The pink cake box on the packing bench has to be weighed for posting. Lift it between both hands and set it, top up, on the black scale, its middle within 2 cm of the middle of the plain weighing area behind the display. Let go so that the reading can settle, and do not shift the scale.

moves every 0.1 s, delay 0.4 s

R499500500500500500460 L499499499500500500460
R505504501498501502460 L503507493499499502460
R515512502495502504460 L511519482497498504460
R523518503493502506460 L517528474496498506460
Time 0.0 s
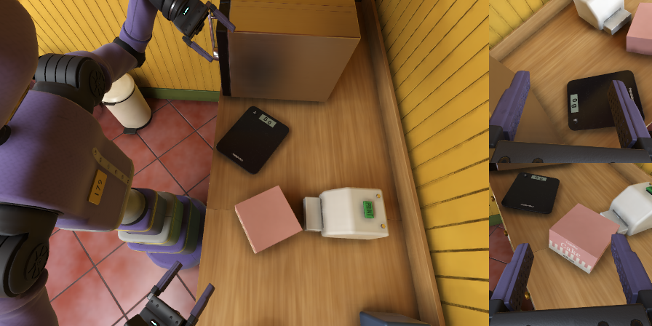C568 R481625239553523582584474453068e408641205 L492600354579540453439543434068e424628378

R527521503491502508460 L519532469496497507460
R529522503490503508500 L518535467495497507467
R529522504490504508500 L516536467495497507500
R528522504490504508500 L514536467495497507500
R528521504491504508500 L513537467495497507500e517521480
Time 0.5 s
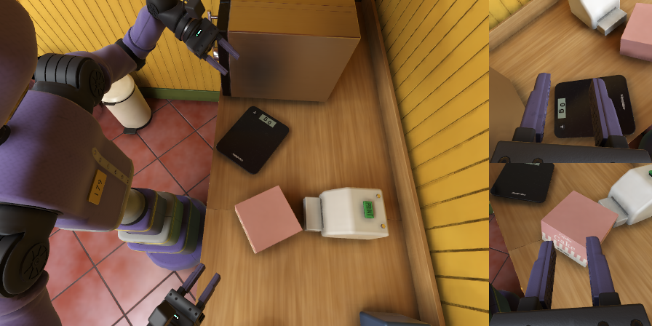C568 R490631241552534578585477453019e412639202 L498610346577543453438535430026e424629377

R528521504491503508500 L511538466495497508500e518535464
R528522504490503508500 L509537464495497508500e515539453
R528522504490504508500 L507538464495497507500e509536447
R528521504490504507500 L506539464495497507500e503531443
R528521504490503507500 L503538465495497508500e498524441
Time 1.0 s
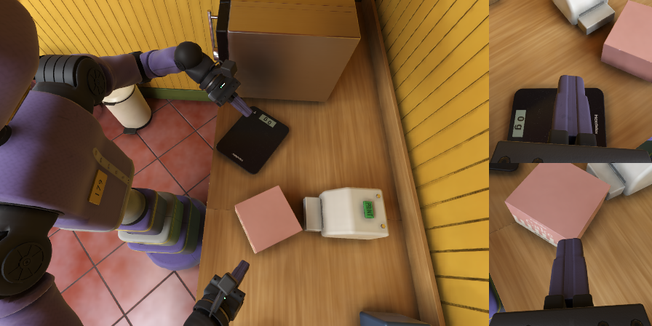C568 R507644244549555567586482452000e429636201 L508631327573549453438519424000e429635371

R528520504490503508500 L501538466495497508500e494517442
R525518504491503507500 L499535469495497507500e492510447
R521516504493503506500 L498530473496497506500e492505458
R513510503495502504500 L497519482498498504500e496501476
L497508493
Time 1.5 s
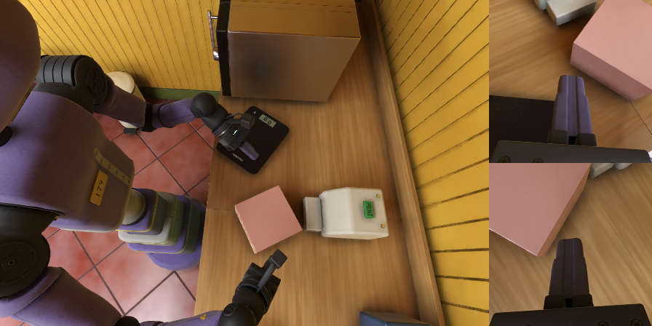C568 R523657246542573553586486451000e447634210 L512652307568555452441502419000e432654342

hold
hold
hold
hold
hold
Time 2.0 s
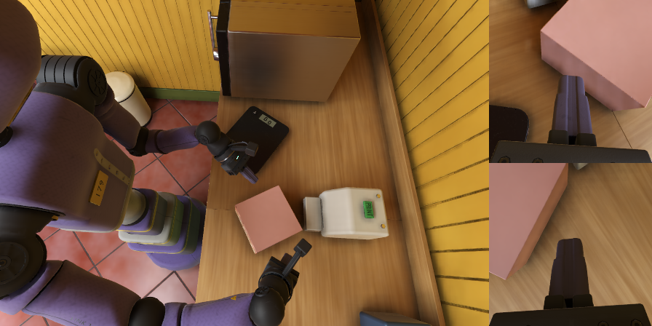C568 R532663247538581545585488449000e458630219 L512664297566558452444494417000e428656324

R497498502 L499498502
hold
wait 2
R498511503 L499512500
R497523506 L500524499
R496527507 L501527498
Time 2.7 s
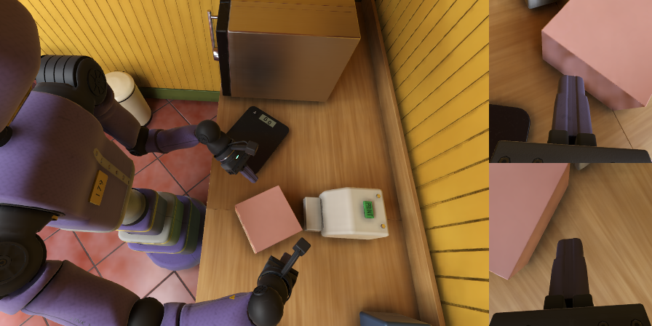C568 R531663248538581544585488449000e457630219 L512664297566558452444494417000e428656324

R495526507 L501525496
R494518510 L502518492
R493509512 L503510489
R493503512 L503504490
R494500511 L503500492
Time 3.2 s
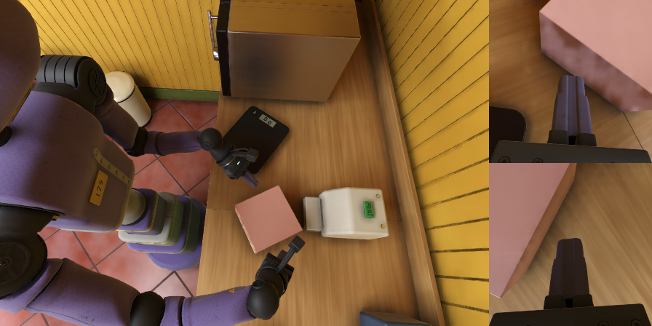C568 R531673250538581545585488449000e457633221 L513674296566558452444494417000e426657324

R496497507 L501496495
R497494504 L500493497
R497488503 L500489498
R497484503 L500484499
R498482503 L499482499
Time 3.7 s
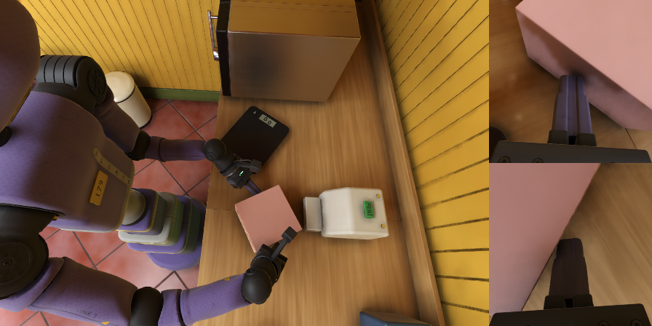C568 R528677255538581544585488449000e455636223 L515678291566558452445494417000e428656321

R498483503 L499483498
R498489503 L500489498
hold
hold
hold
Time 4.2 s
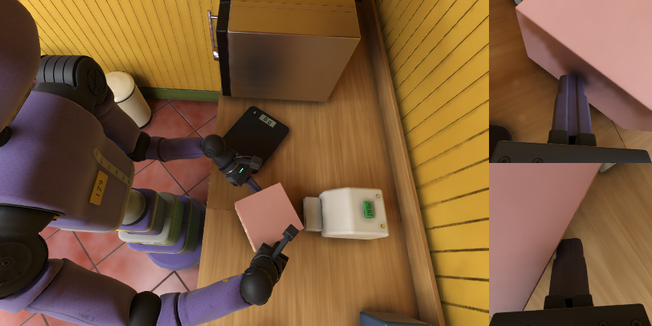C568 R528670255538581544585487449000e455635221 L515671291566558452445494417000e429656320

R496495515500499500500e503503509 L497495510499500500500
R494491529 L495491523499499500500e501502516
R493489539501498500500 L493489533
R492489545501497500500 L492490539499499499500
R491491549 L492491544
R491492552501498501500 L491493546500499500500
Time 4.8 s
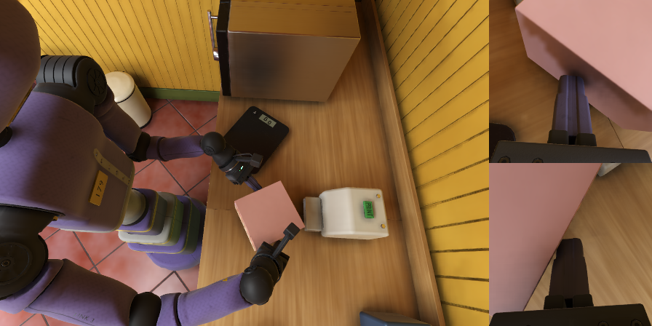C568 R528668257538581544585487449000e455635221 L515669293566558452445494417000e429656320

R491494553501497501500 L491495547500498500500
R490496553501497500500 L491497548500498500500
R490498553501497500500 L491498548500498500500
R491499553501497500500e505496538 L490500546
R491500550e503494539 L491501544500499500500
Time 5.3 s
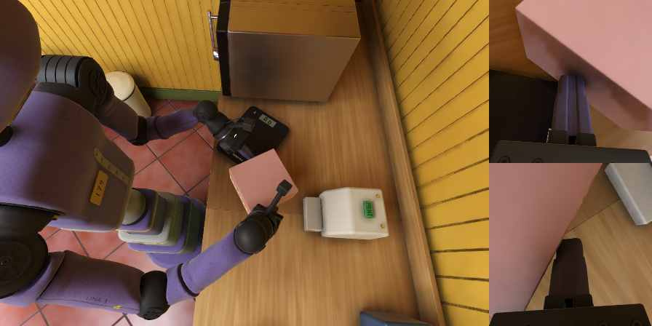C568 R525663280537582544586487451000e459636232 L510664316567558454447494415000e426657334

R491502546501498500500e503491535 L492503541500498500500
R492506538501498500500e504489527 L493507533
R493511529501498500500e504489519 L494511523
R495513517e502492513 L497514513
R496513508e500496509 L499514504
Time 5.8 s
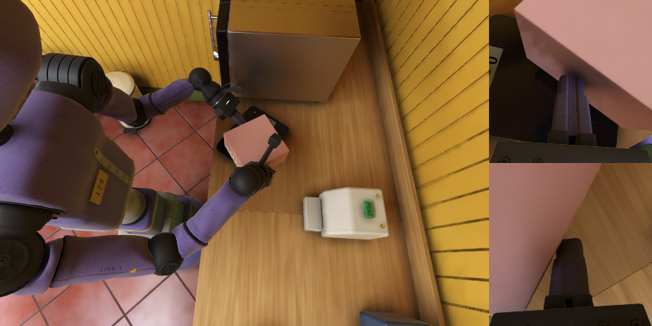C568 R521663308535582545588487455000e462634250 L505664344569558456450494413000e421653347

R496508503 L499508499
L499502497
hold
hold
R497503501 L500503497
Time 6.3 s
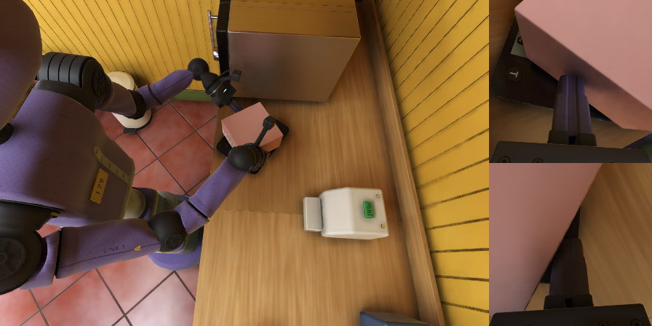C568 R519670321534582546589487456000e463630259 L503671356569558457452494413000e420652351

R498507500 L499507498500500499500
R500504496 L497505502
R502499490 L493500506
R501492484 L485495508500500500500
R497483480 L476491507
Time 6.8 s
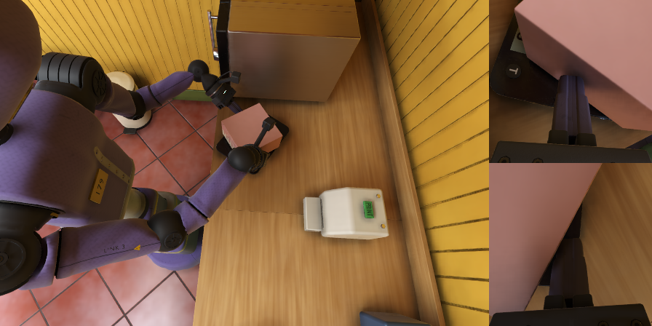C568 R519671322534582546589487456000e463630259 L503672357569558457452494413000e420652351

R490474479 L467487502
R484468479 L462484497
R482464479 L459483494
R483464480500500500540 L459483494500500500540
R484467482500499500540 L462484495500501500540
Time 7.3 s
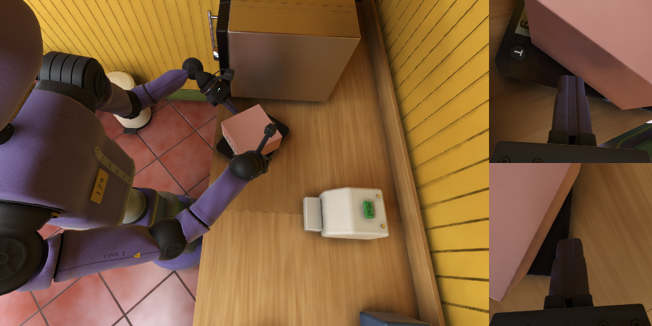C568 R520669316534582547589488457000e463632253 L496672360570557458452494412000e415652351

R486471484500499501540 L467486496499501500540
R492483490500500501540e501498496 L480492497499501500540
R497494497500500500540 L493497498500501500540
R499499500500500500530 L499499498500500500540
hold
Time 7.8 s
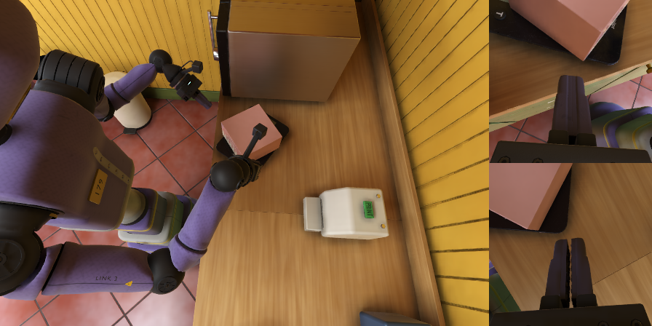C568 R511650305535581547589487457009e464631239 L475663358570558458452495412000e397649347

hold
hold
hold
hold
hold
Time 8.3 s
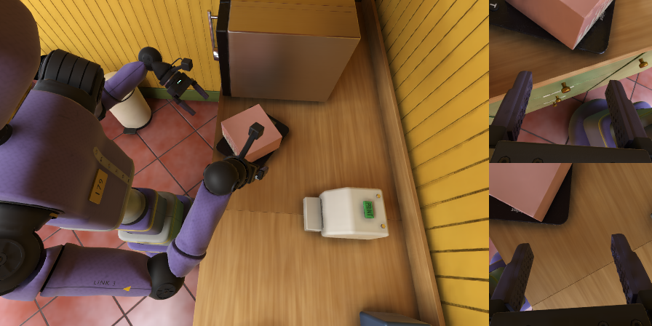C568 R509646303534581547589488457068e464631238 L470661358570557458452494412068e393648345

hold
R499499498
R499499497 L499499498
hold
hold
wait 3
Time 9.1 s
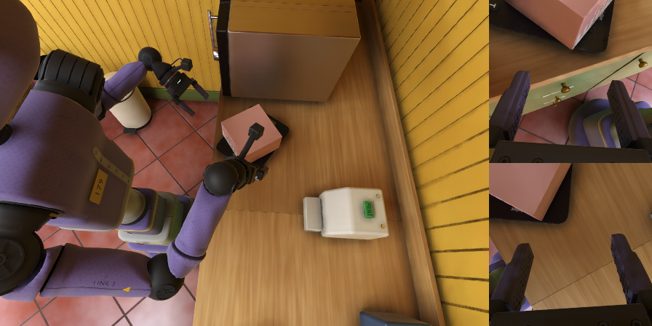C568 R509646302534581547589488457068e464631238 L470661357570557458452494412068e393648345

hold
hold
hold
hold
hold
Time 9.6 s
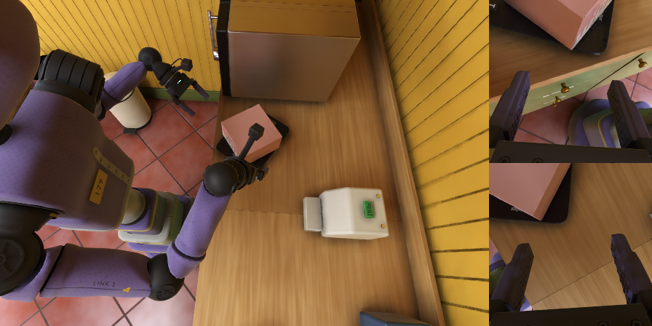C568 R509646302534581547589488457068e464631238 L470661357570557458452494412068e393648345

hold
hold
hold
hold
hold
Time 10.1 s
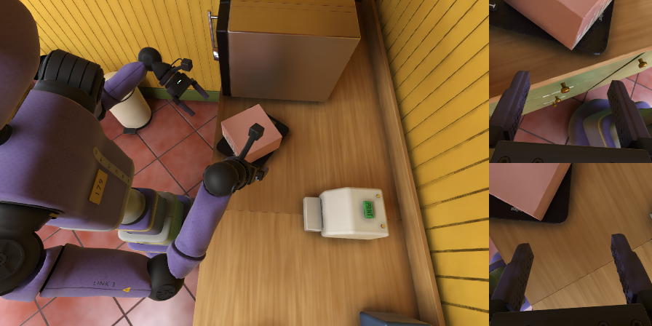C568 R509646302534581547589488457068e464631238 L470661357570557458452494412068e393648345

done
